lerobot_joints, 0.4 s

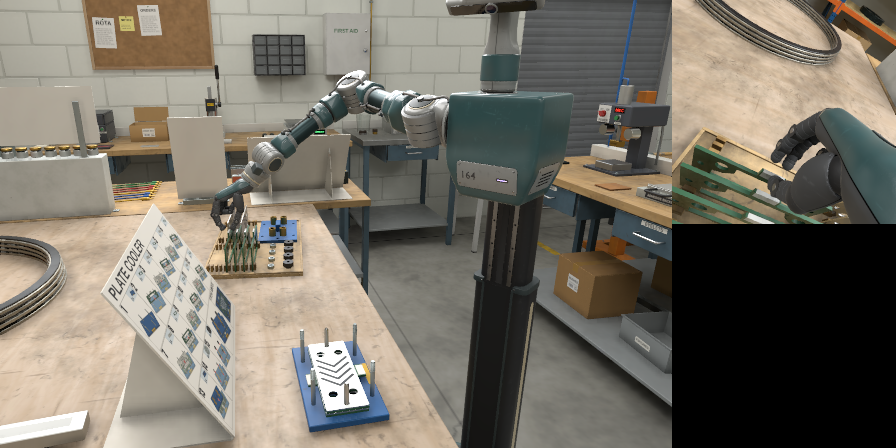R joints 64 114 -97 98 67 -18 52, 323 -638 110, 16 7 -98, 73 -67 7, 13, tips 15 33 124, 24 61 126, 6 61 125, -10 40 66, -22 39 60. Torso joints 814. Base. Camera 1009 478 545, -67 -67 -32, -71 71 0
{"j1.pos": 63.6, "j2.pos": 113.7, "j3.pos": -97.2, "j4.pos": 98.3, "j5.pos": 67.1, "j6.pos": -18.4, "j7.pos": 52.4, "grip.pos": 13, "thumb_x.pos": 15.4, "thumb_y.pos": 33.3, "thumb_z.pos": 123.9, "index_x.pos": 23.8, "index_y.pos": 60.9, "index_z.pos": 125.6, "middle_x.pos": 6.1, "middle_y.pos": 60.7, "middle_z.pos": 125.0, "ring_x.pos": -10.0, "ring_y.pos": 40.4, "ring_z.pos": 65.9, "little_x.pos": -21.6, "little_y.pos": 38.7, "little_z.pos": 59.8, "t1.pos": 813.6, "forward.pos": 0.0, "left.pos": 0.0, "turn_left.pos": 0.0}

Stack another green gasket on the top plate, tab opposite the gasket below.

{"j1.pos": 65.0, "j2.pos": 112.5, "j3.pos": -100.2, "j4.pos": 97.4, "j5.pos": 63.5, "j6.pos": -17.0, "j7.pos": 55.6, "grip.pos": 13, "thumb_x.pos": 15.5, "thumb_y.pos": 33.1, "thumb_z.pos": 123.9, "index_x.pos": 23.8, "index_y.pos": 61.0, "index_z.pos": 125.6, "middle_x.pos": 6.1, "middle_y.pos": 60.0, "middle_z.pos": 125.0, "ring_x.pos": -10.1, "ring_y.pos": 40.4, "ring_z.pos": 65.7, "little_x.pos": -21.4, "little_y.pos": 38.7, "little_z.pos": 59.8, "t1.pos": 813.6, "forward.pos": 0.1, "left.pos": 0.0, "turn_left.pos": 0.0}
